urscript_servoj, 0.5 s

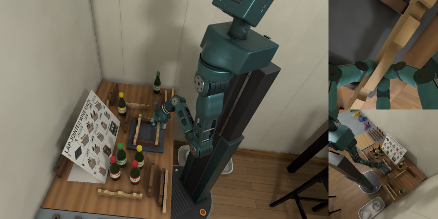R joints 95 -18 130 36 -89 124, 131 -227 88, 3 -2 -100, -85 53 -4, 6, tips 0 -21 151, 6 4 148, -5 3 150. Torso joints 773. Base. Camera 568 420 1026, -40 -58 -71, -87 49 10
servoj([1.6551, -0.3111, 2.2603, 0.6362, -1.5584, 2.1699])
rq_move(245)
set_thumb([0.000, -0.021, 0.151])
set_index([0.006, 0.004, 0.148])
set_middle([-0.005, 0.003, 0.150])
set_torso([0.773])
set_base([0.000, 0.000, 0.0000])

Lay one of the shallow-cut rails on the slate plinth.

servoj([1.6013, -0.3122, 2.2427, 0.5770, -1.5223, 2.1966])
rq_move(224)
set_thumb([0.000, 0.017, 0.124])
set_index([-0.004, -0.018, 0.136])
set_middle([0.014, -0.022, 0.128])
